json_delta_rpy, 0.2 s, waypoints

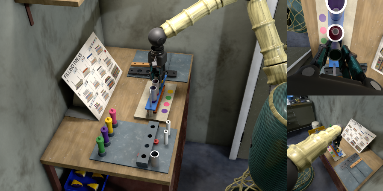R 681 -240 155, 0 1 -100, 96 -26 0, 33. Camera 405 997 1140, 21 -72 -66, -97 -25 -3

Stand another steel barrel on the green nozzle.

{"arm": {"position": {"x": 0.2, "y": -0.4, "z": -0.3}, "rotation": {"roll": 0.0, "pitch": 0.1, "yaw": 0.0}, "grip": 0.42}}
